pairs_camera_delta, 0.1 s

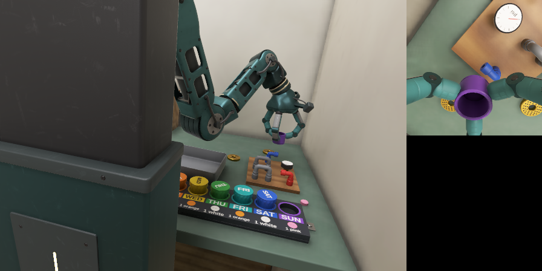R 243 11 764, -1 95 32, -100 -1 0, 32, tips 0 -25 135, 21 12 136, -21 12 136. Base. Camera 317, 9 -95 -31

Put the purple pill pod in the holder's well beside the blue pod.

position x=-22 y=+15 z=-60 rotation rx=-1.1 ry=+3.1 rz=+1.6 grip=-15 thumb thumb_x=+0 thumb_y=+12 thumb_z=-7 index index_x=-17 index_y=-9 index_z=-13 middle middle_x=+17 middle_y=-10 middle_z=-12 | base forward=+0 left=+0 turn_left=+0.0
